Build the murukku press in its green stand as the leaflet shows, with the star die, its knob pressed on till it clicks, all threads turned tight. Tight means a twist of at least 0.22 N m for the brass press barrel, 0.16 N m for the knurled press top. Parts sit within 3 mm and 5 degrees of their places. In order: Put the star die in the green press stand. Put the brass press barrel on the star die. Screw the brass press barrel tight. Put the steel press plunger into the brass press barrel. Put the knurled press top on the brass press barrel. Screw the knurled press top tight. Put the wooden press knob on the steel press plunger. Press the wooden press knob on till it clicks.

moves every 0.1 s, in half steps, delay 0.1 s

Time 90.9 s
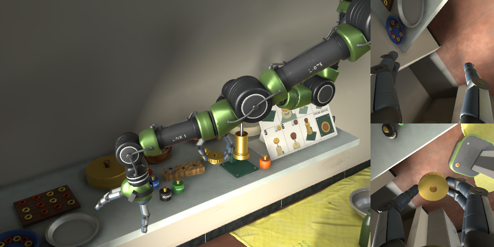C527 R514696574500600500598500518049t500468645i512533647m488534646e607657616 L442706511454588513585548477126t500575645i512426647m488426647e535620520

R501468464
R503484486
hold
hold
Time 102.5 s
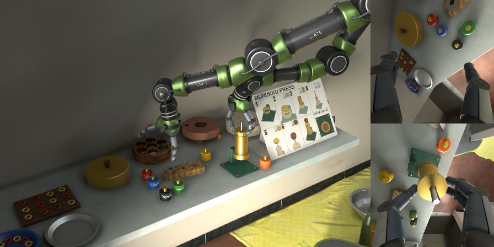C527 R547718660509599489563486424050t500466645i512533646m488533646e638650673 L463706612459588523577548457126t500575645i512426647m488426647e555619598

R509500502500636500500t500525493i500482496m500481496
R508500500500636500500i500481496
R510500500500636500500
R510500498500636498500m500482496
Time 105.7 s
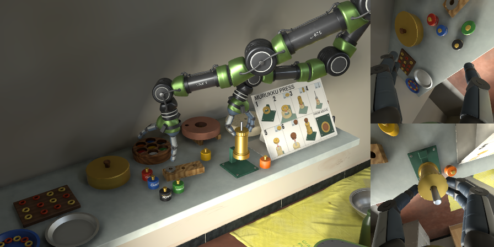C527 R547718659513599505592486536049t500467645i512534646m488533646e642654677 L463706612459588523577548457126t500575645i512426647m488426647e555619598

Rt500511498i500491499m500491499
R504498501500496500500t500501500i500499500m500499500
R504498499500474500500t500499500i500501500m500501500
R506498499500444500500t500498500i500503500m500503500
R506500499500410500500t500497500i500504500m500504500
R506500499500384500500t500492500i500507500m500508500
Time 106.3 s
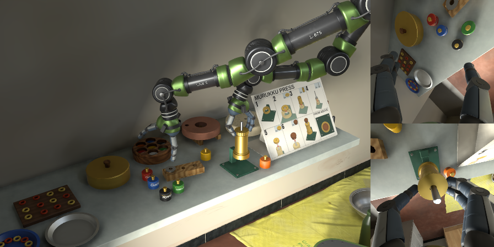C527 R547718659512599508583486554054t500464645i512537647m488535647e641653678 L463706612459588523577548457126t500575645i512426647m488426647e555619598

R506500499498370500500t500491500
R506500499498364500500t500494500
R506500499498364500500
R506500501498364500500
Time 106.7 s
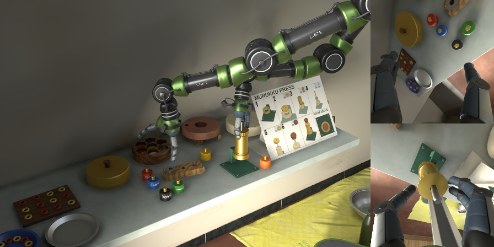C527 R548718659503599514521485597068t500456645i512542647m488542647e635649679 L463706612459588523577548457126t500575645i512426647m488426647e555619598

R506500501498364500500
R507500503500362500500
R507498503500362500500
R509498502500364498500
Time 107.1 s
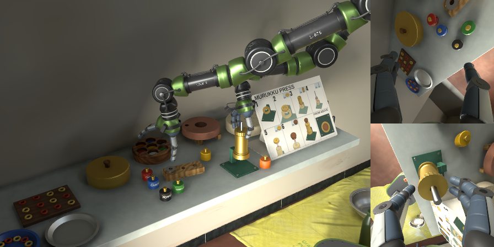C527 R548718659491599512442485580069t500456645i512543647m488542647e627642677 L463706612459588523577548457126t500575645i512426647m488426647e555619598

R507498503500364498500
R507498503500364498500
R507498503500364500500
R507498505500364500500
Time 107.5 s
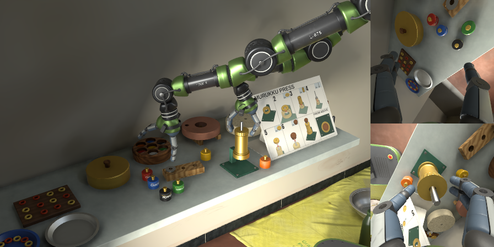C527 R548718659486599501402486510069t500456645i512543647m488542647e621635674 L463706612459588523577548457126t500575645i512426647m488426647e555619598

R507498505500364500500
R507498505502364500500
R505498505502364500500
R505500503502364500500
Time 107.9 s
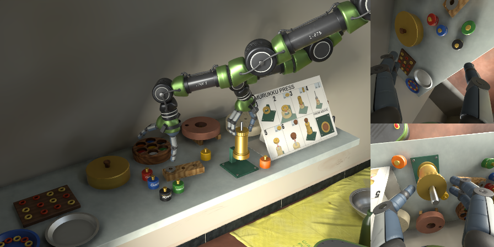C527 R548718660489599490426486434069t500456645i512543647m488542647e624638671 L463706612459588523577548457126t500575645i512426647m488426647e555619598

R502498502500364500500
R502500502500364502500
R502500502500364502500
R502500502500364502500
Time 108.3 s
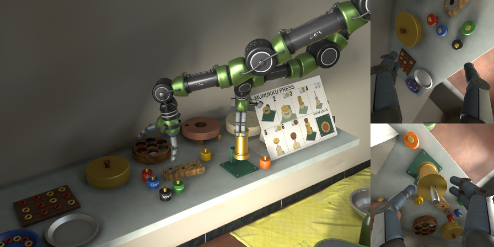C527 R547718659500599485500485401069t500456645i512543647m488542647e632646671 L463706612459588524577548457126t500575645i512426647m488426647e555619598

R502500500500364502500
R502500500500364502500
R502500500500364502500
R502500500500366502500
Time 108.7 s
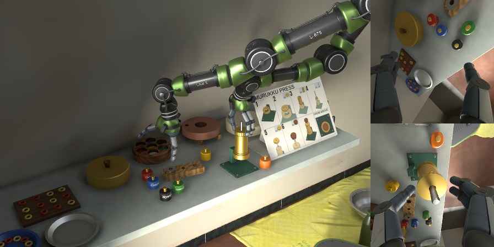C527 R547718659511599490573485434069t500456645i512543647m488542647e640651674 L463706612459588524577548457126t500575645i512426647m488426647e555619598

R502500500500382502500
R502500500500406502500
R502500502500442502500
hold
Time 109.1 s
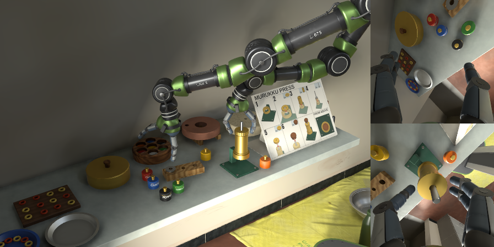C527 R547718659514599499599486495069t500456645i512543647m488542647e643653676 L463706612459588523577548457126t500575645i512426647m488426647e555619598

hold
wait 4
R504502501
hold
hold
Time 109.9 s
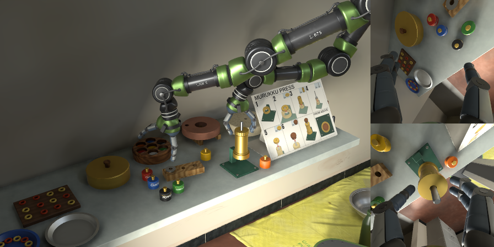C527 R547718659514599500599486501069t500456645i512543647m488542647e643654676 L463706612459588523577548457126t500575645i512426647m488426647e555619598

hold
Rt500505500i500496500m500496500
Rt500511500i500489500m500489500
Rt500507500i500495500m500495500
R504500501500506500500t500502500
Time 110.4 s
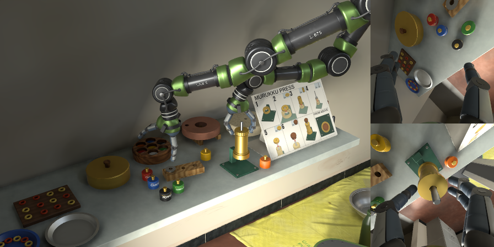C527 R547718659514599500599486501054t500464645i512536647m488536647e643654676 L463706612459588523577548457126t500575645i512426647m488426647e555619598

R504500501500528500500t500501500i500498500m500499500
R505500503500556500500t500511499i500491499m500491499
R505500503500590500500t500521495i500484497m500484497
R505502505500614500500t500525493i500481496m500481496
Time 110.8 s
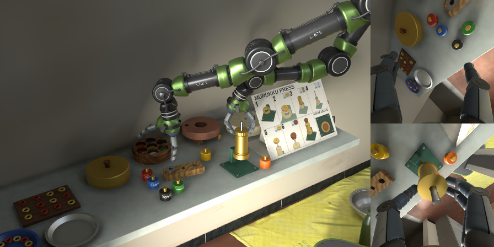C527 R547718659514599496595486473050t500465645i512533647m488533646e642653675 L463706612459588523577548457126t500575645i512426647m488426647e555619598

R507502505500630500500m500484496
R507500505500636500500t500525493i500481496m500482496
R509500502502636500500t500524493
R509500502502636500500
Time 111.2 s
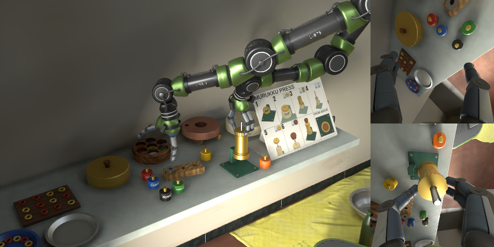C527 R547718660506599487546485412049t500467645i512533646m488532646e637649672 L463706612459588523577548457126t500575645i512426647m488426647e555619598

R511500502502636500500t500523494
R510500500500636498500
R510500500500636498500
R510500498500636498500
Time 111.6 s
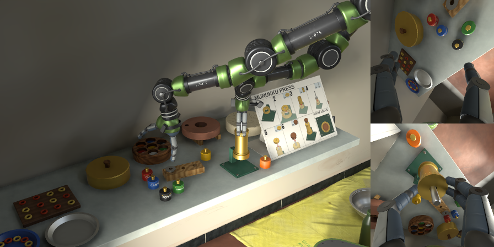C527 R548718660495599486466485407049t500466645i512533646m488532646e628642671 L463706612459588523577548457126t500575645i512426647m488426647e555619598

R510500498500636498500t500522494i500482496m500483496
R509500496500636500500i500483496
R507500496500636500500m500484496
R507500496500638500500
